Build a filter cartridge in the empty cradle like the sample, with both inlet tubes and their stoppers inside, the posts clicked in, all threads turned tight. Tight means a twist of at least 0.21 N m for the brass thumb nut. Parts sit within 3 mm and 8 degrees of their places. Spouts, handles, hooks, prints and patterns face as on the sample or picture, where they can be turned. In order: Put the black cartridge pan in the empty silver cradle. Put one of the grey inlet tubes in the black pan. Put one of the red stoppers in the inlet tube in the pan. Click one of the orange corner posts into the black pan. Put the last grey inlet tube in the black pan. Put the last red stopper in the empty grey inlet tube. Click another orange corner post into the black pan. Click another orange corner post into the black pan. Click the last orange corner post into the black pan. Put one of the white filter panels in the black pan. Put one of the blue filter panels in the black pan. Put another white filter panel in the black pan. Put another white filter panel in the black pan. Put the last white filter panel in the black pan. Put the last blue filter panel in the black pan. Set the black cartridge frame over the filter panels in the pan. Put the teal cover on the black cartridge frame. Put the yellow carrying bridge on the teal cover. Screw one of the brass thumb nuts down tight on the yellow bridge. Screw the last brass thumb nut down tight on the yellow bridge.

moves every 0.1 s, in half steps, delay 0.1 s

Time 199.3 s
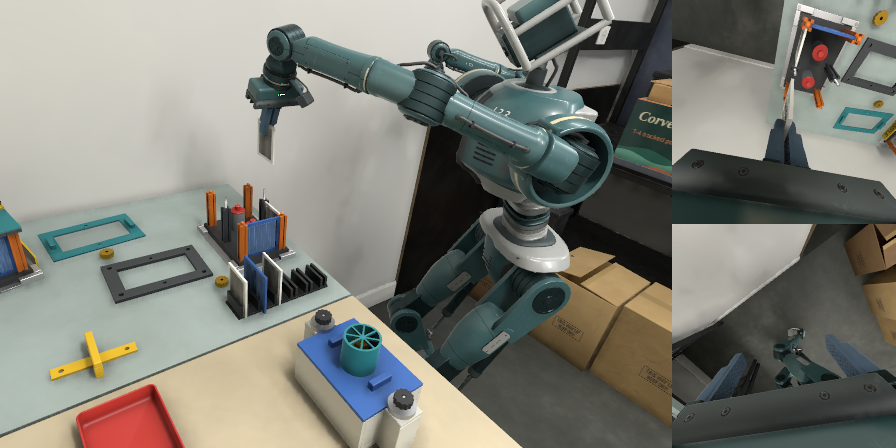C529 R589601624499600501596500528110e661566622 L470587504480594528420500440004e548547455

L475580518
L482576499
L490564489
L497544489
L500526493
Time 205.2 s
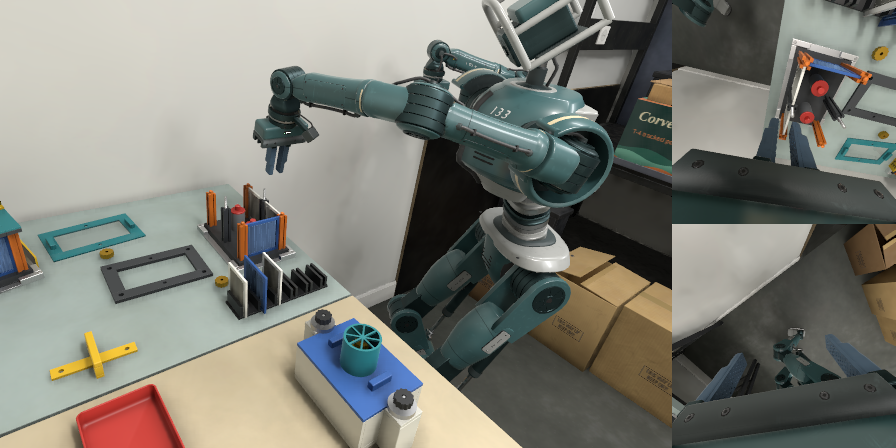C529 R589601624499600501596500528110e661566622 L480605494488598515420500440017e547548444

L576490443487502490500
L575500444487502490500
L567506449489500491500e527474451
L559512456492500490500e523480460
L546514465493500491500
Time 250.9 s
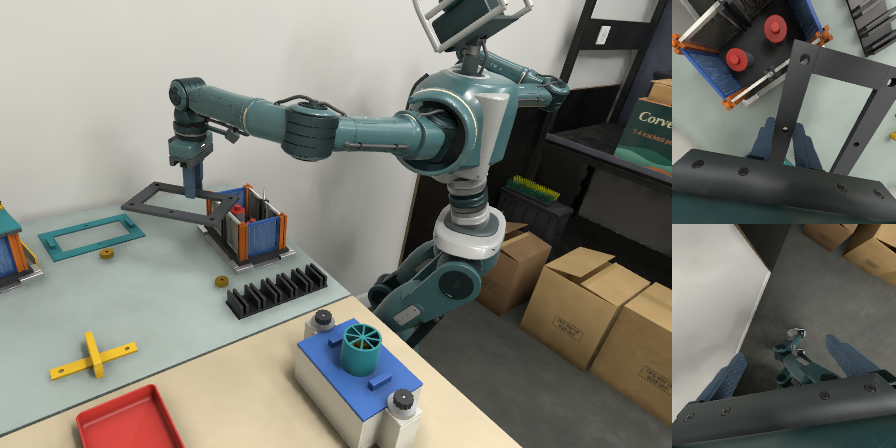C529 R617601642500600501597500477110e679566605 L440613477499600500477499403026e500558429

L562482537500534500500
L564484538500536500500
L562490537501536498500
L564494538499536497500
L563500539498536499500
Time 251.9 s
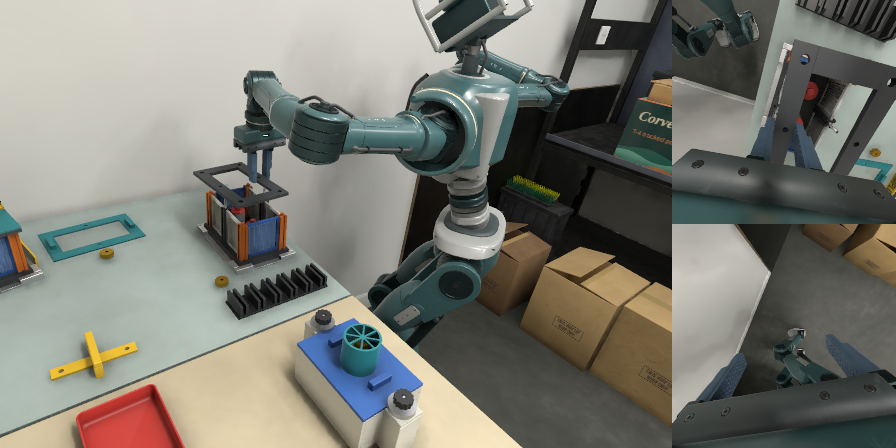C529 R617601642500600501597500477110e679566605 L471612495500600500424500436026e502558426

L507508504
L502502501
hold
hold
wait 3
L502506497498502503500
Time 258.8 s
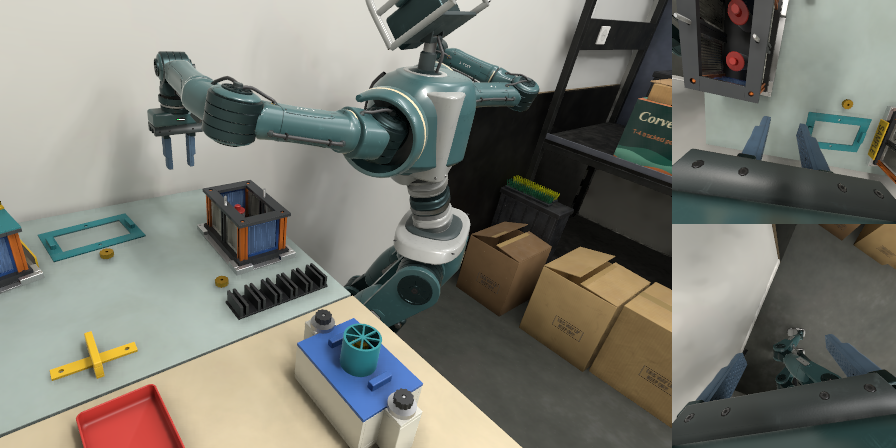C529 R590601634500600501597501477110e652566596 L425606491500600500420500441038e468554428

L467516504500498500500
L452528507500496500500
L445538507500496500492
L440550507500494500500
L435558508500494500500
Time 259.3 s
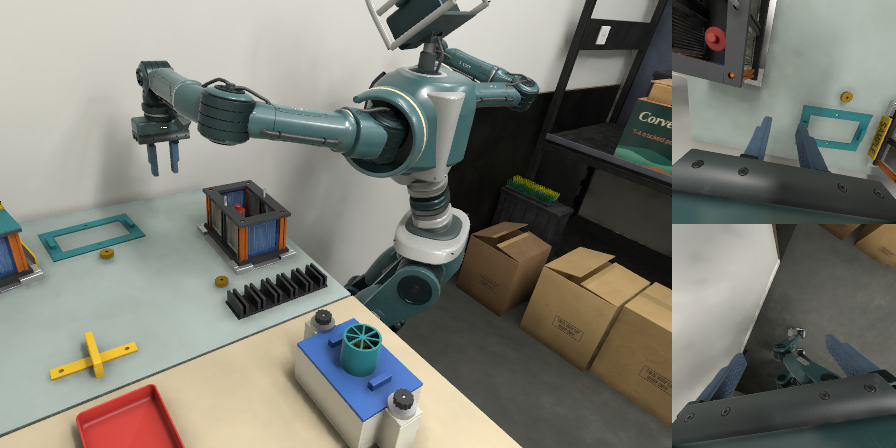C529 R590601634500600501597501477110e652566596 L412615493501600500422500438030e463558436

L435560508500496500500
L435562508499496502500
L439560508501494503500
L445558507
L456550504500496500500
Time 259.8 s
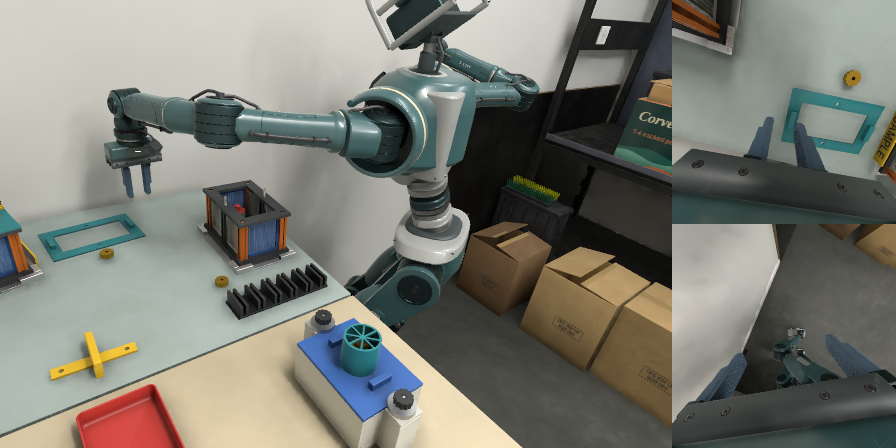C529 R590601634500600501597501477110e652566596 L397630494501600500424501434030e458564449

L465542505499496502500
L475530504
L486518501
hold
L499502502500498500500
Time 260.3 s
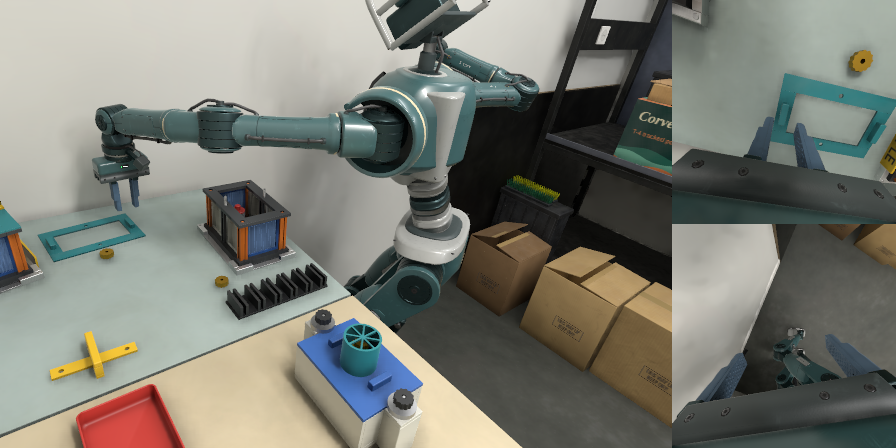C529 R590601634500600501597500477110e652566596 L389639495500600500426500433030e455571460

hold
L500502500500500500500
hold
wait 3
L500512500
L503524499
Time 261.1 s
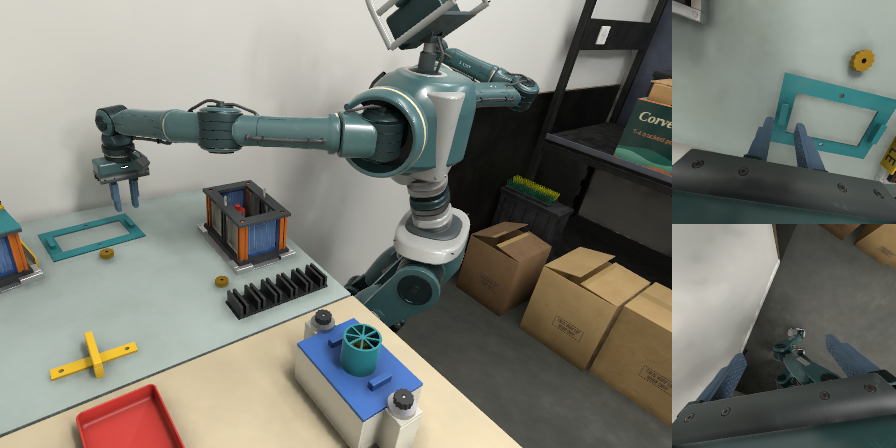C529 R590601634500600501597500477110e652566596 L389639495500600500426500433030e455572461

L503536499502500501500
L501540498
L500538500
L499530502
L500518500
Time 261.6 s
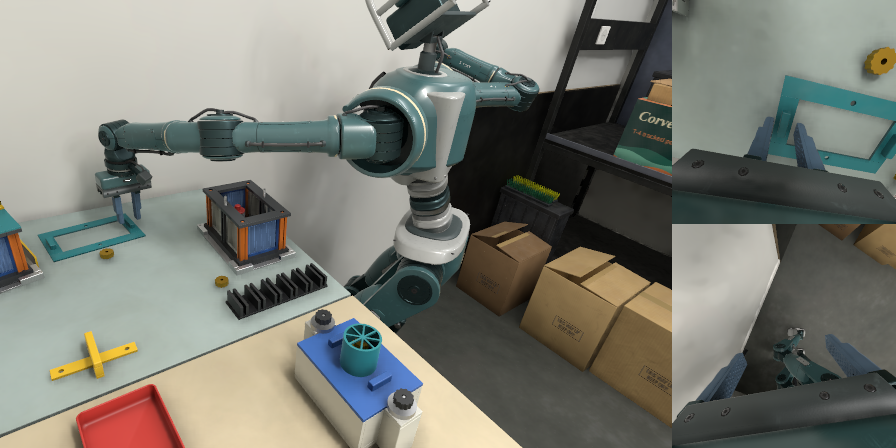C529 R590601634500600501597500477110e652566596 L390649495500600501426500433030e456577462

L502510501
hold
hold
L500500500500500500470
hold
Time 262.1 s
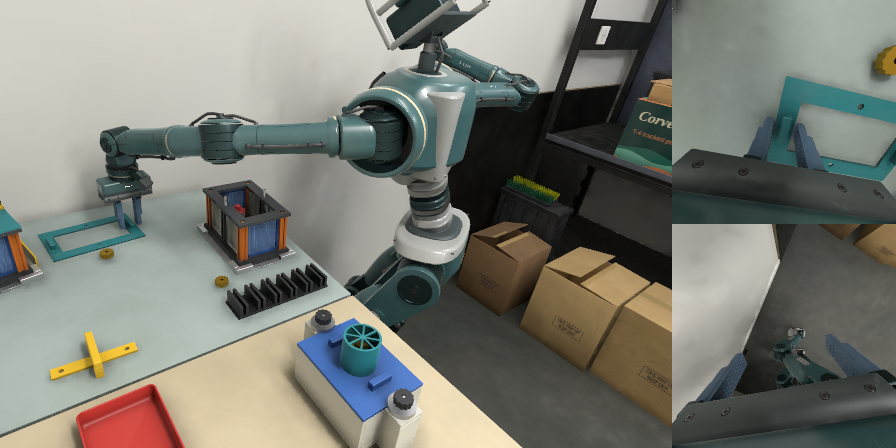C529 R590601634500600501597500477110e652566596 L390651495500600501426500433030e456578462

hold
hold
L500504500
hold
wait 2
L504490500500496500500
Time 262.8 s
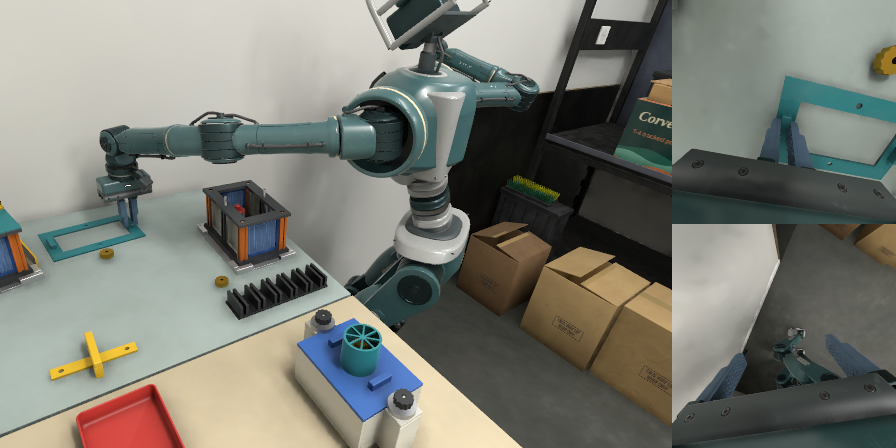C529 R590601634500600501597501477110e652566596 L390651495500600501426500433011e456578462

L511476502500490500500
L521456503500480500500
L534444506500472500500
Re501500498 L541436506500466500500e507450453
L547436507498464499500
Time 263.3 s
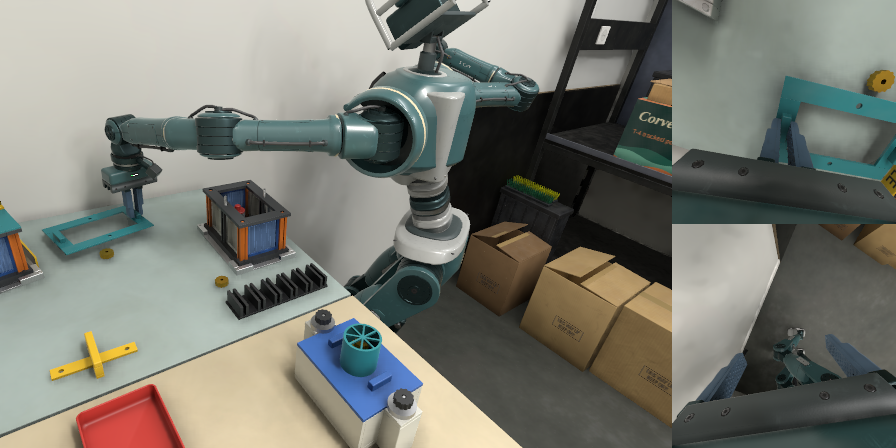C529 R590601634500600501597500477110e652566596 L396641496499600501439500421011e457569452

L552438510498464499500
L554440511500462500500
L555440509501462498500
L555442509501462498500
L555444509498462499500
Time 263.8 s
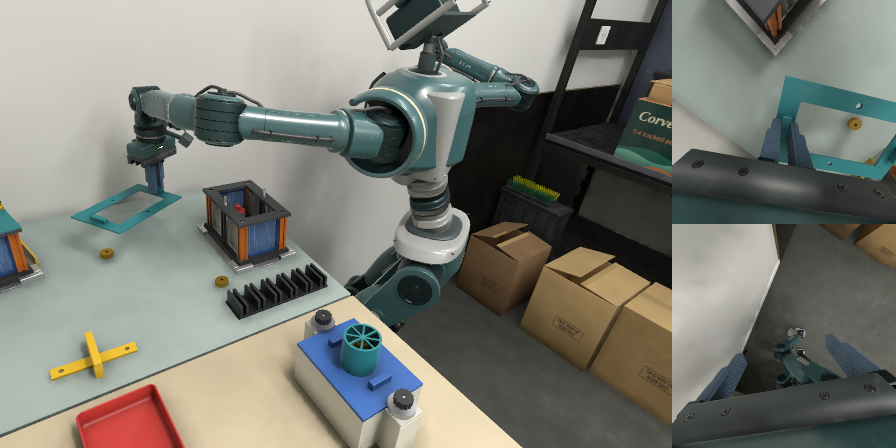C529 R590601634500600501597500477110e652566596 L410624499500600501471500404011e460559441

L557444510498462499500
L558446511500462500500
L561450511500462500500
L563452512501462498500
L565456513499462497500
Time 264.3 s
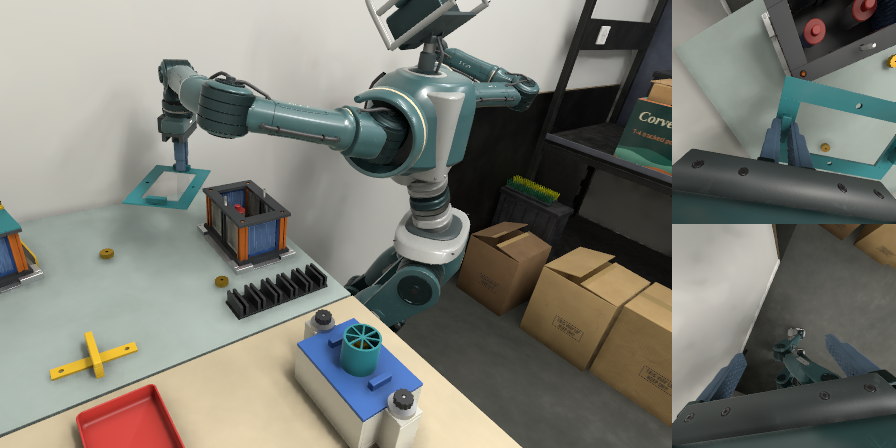C529 R590601634500600501597500477110e652566596 L426609501499600500507500400011e464553435

L567464512498462499500e512476488
L569476513500462500500e512478488
L566498511501464498500e508490491
L559520510499464497500e503500495
L543538507499466497500e499506497
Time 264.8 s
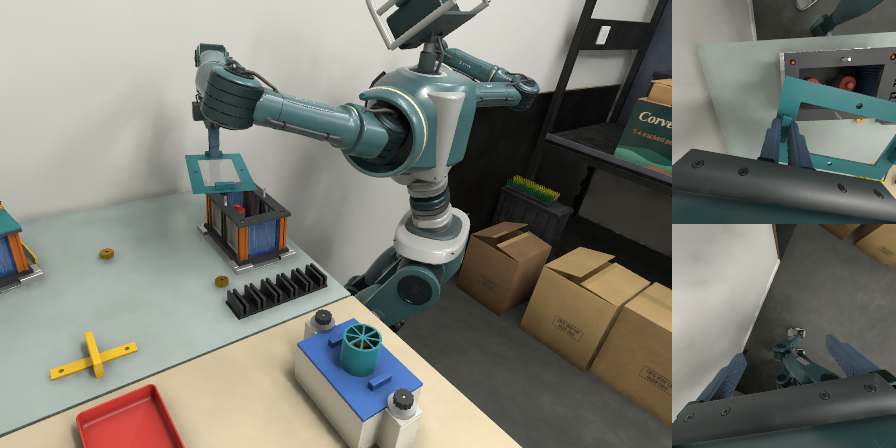C529 R590601634500600501597500477110e652566596 L445604505500600500542500409011e467549432

L525544505500470500500
L512538503500478500500
L506524501500488500500
L503512499
hold
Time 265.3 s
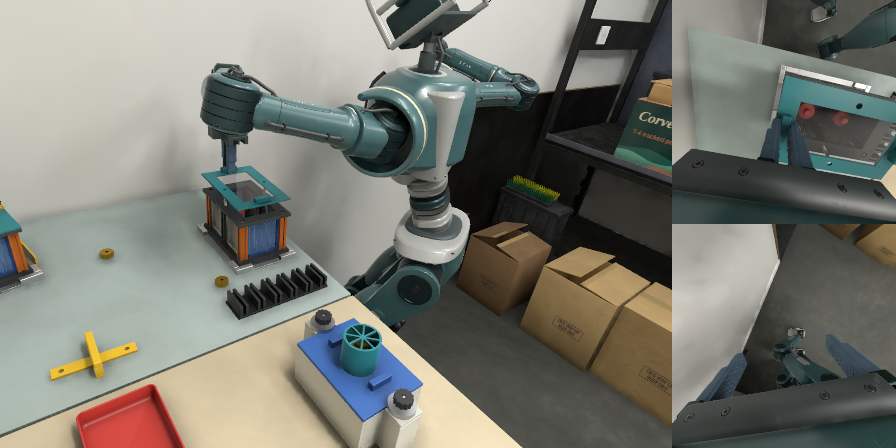C529 R590601634500600501597500477110e652566596 L450613506500600500560500420011e466551432

hold
hold
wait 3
L500504500498498499500
L501508498
L501510498498500499500
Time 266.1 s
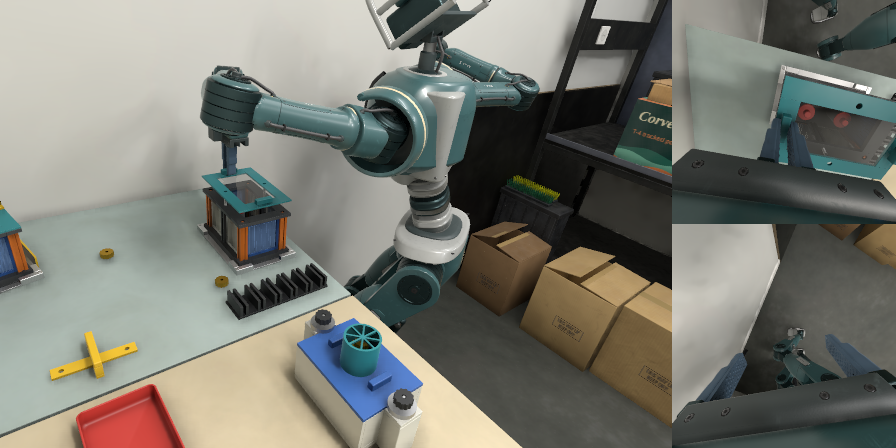C529 R590601634500600501597500477110e652566596 L450614505500600500560500420011e466551432

L500508500
L500508500
L500506500
L501506498
L500506500
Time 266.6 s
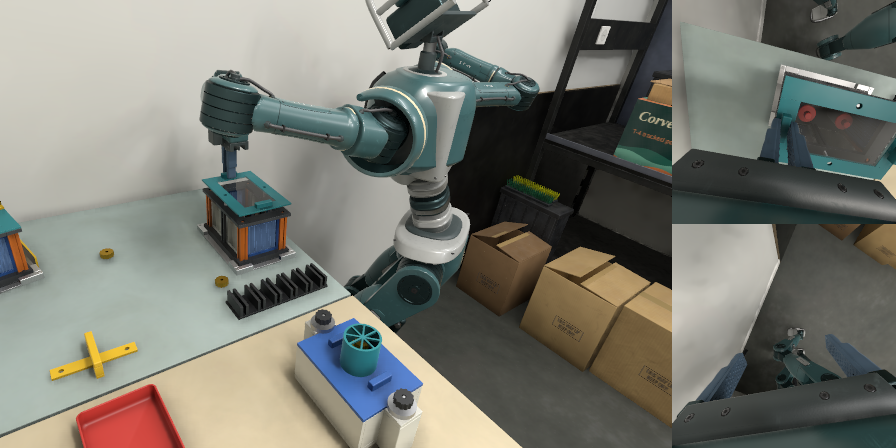C529 R590601634500600501597500477110e652566596 L450616505500600499560499420011e466552432

L500504500
hold
hold
L500508500
L500518500
L502520501
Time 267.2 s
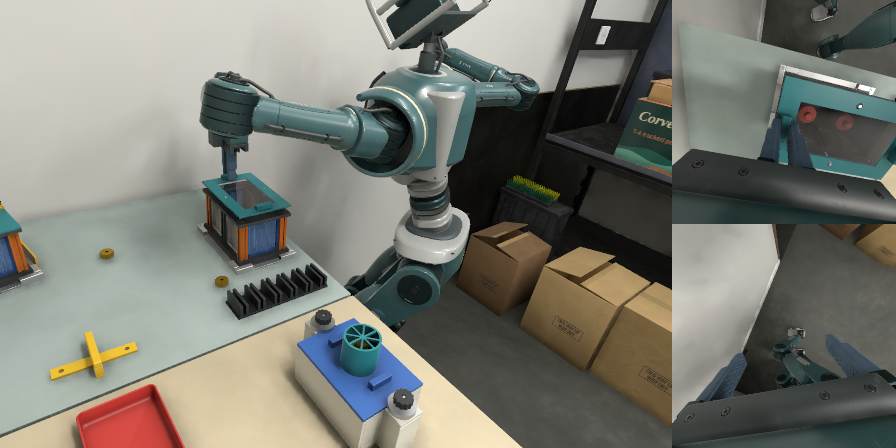C529 R590601634500600501597500477110e652566596 L450618505500600499560499420011e465553432

L502516501
L500510500
L498506499
hold
L501504498
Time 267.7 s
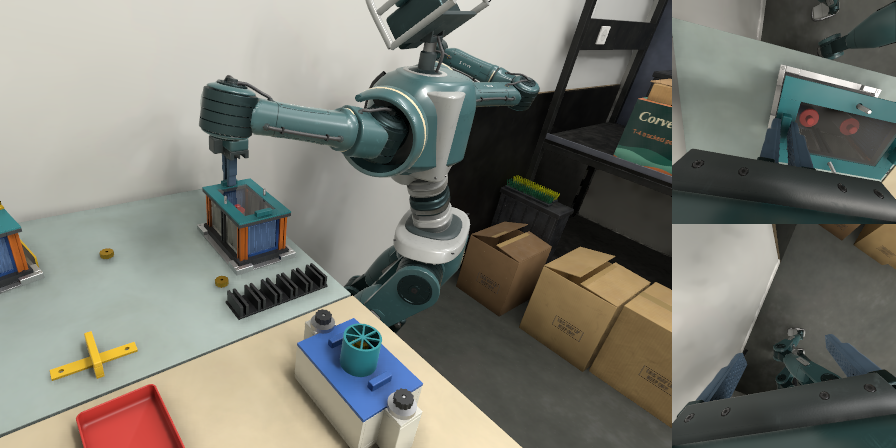C529 R590601634500600501597501477110e652566596 L450621505500600499560500420011e465554432

hold
hold
L501504498498500499513
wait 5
L500502500
hold
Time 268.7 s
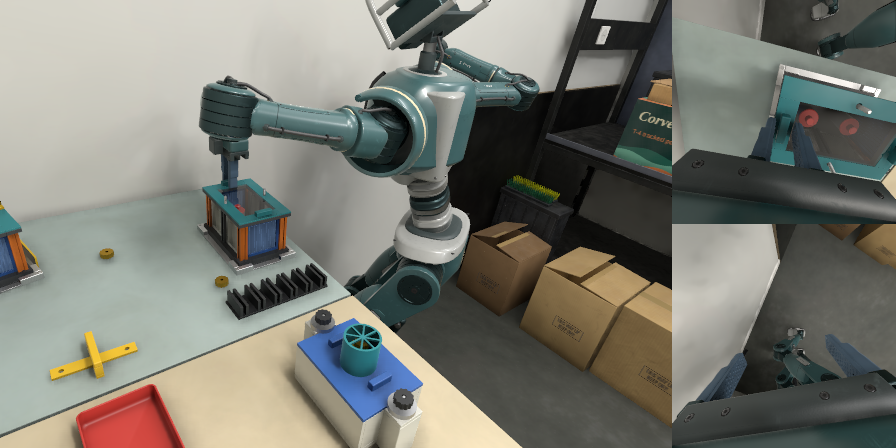C529 R590601634500600501597501477110e652566596 L450622505500600499560499420024e465554433

hold
hold
L498486499
L497472494502504501500
L494464478502510501500
L489462459501518498508
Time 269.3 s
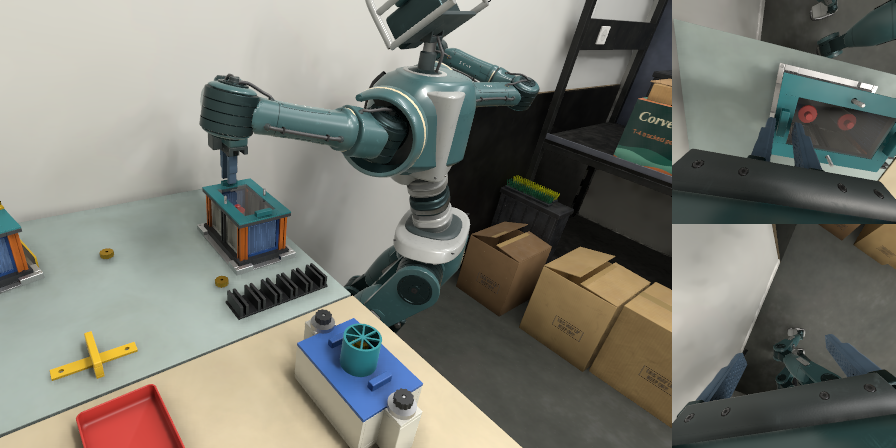C529 R590601634500600501597500477110e652566596 L449617503500600500557500418024e467553430

L483472434500526500500
L477488417500532500500
L476498407500536500500
L475504401500538500500
L475510401500538500500
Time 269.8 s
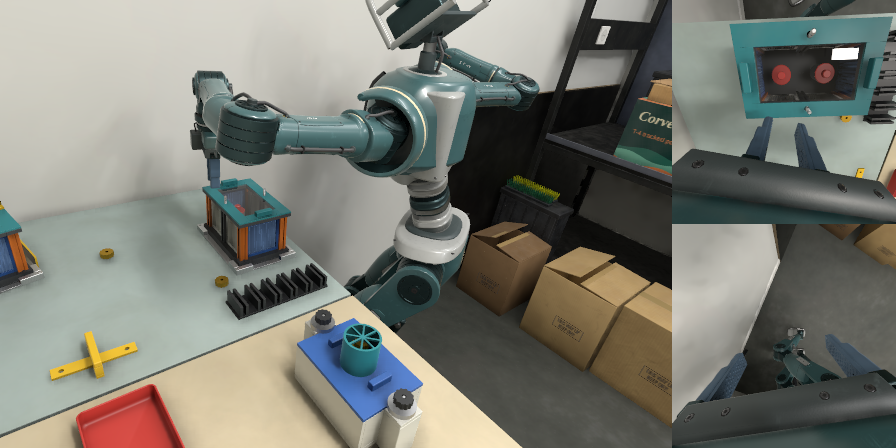C529 R590601634500600501597500477110e652566596 L444613481500600500530500405032e479559413

L475514401500536500500
L475516404497536501500
L474518403497538501500
L475520401500538500500
L474520403500538500500
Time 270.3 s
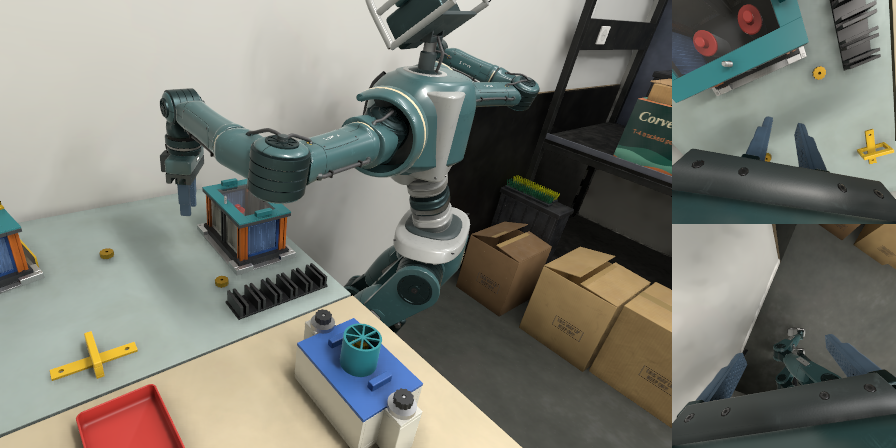C529 R590601634500600501597501477110e652566596 L437618454500600501495501400032e492566402

L474520403499538502500
L475520404499538502500
L475520404500538500500
L475522404498538499500
L474524406498536499500
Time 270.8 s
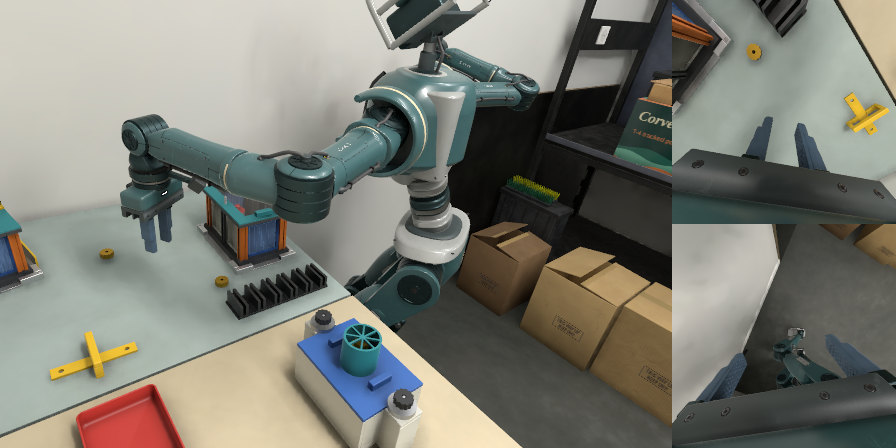C529 R590601634500600501597501477110e652566596 L430623427501600500461501408032e500570398

L474524406499536502500
L476524407499538502500
L474526406500538500500
L476526411500536500500
L477526417499534502500
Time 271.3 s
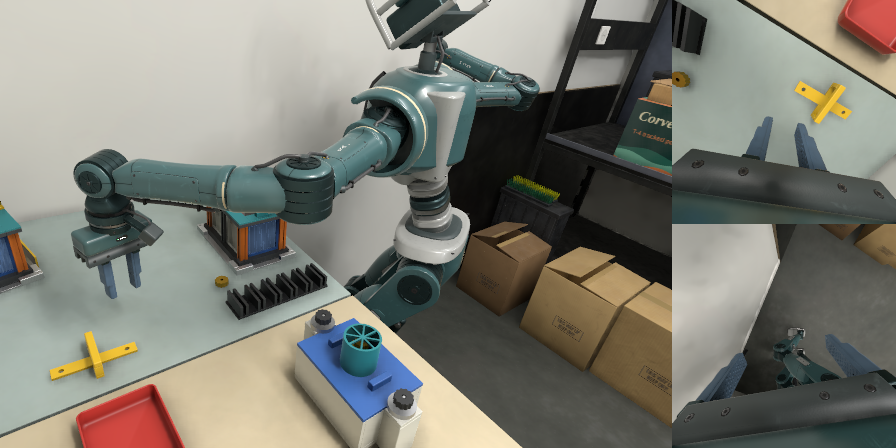C529 R590601634500600501597501477110e652566596 L423630401501600501432501427032e498569398

L480524428499530502500
L485522442500524500500
L490516462500516500500
L493510477499510502500
L496504491
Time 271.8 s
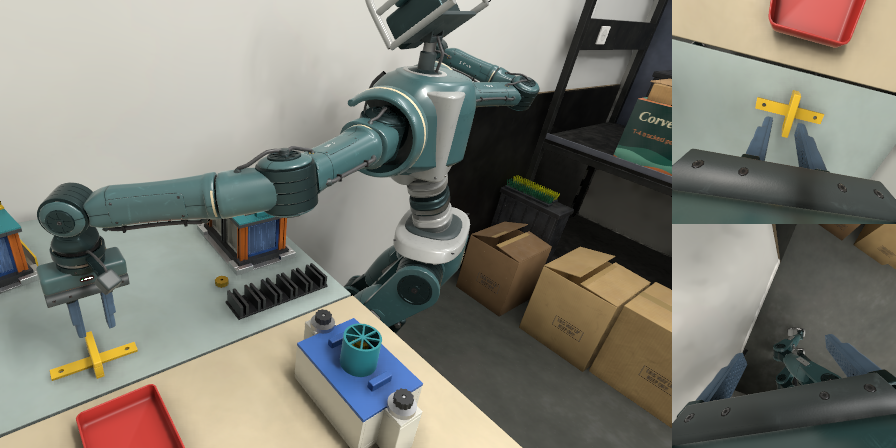C529 R590601634500600501597501477110e652566596 L419636387500600501419500441032e493569401

hold
L500500500
hold
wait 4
L498506499
L496512500498502499500
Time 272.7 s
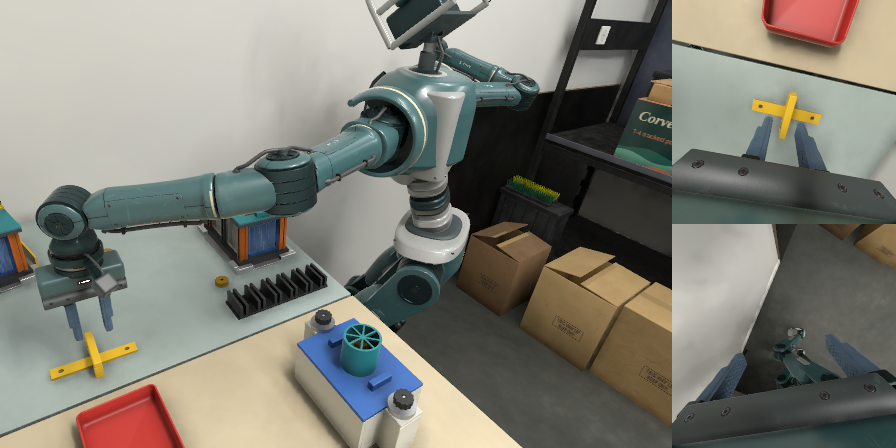C529 R590601634500600501597500477110e652566596 L419636387500600500419500442032e492569402

L496518500
L494522499
L494528499
L496532500
L498532499
